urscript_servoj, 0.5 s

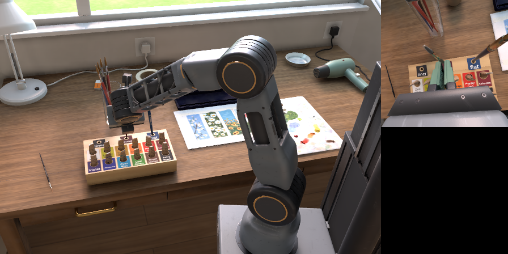R joints 24 13 114 -58 38 93, 456 -280 123, 18 -64 -74, -96 -28 1, 5. Torso joints 331. Base. Camera 256 614 794, 1 -79 -61, -100 -3 3
servoj([0.4124, 0.2352, 1.9984, -1.0092, 0.6595, 1.6240])
rq_move(242)
set_torso([0.331])
set_base([0.000, 0.000, 0.0000])

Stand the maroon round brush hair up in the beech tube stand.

servoj([0.4120, 0.2521, 2.0101, -1.0408, 0.6444, 1.6646])
rq_move(185)
set_base([0.000, 0.000, -0.0002])
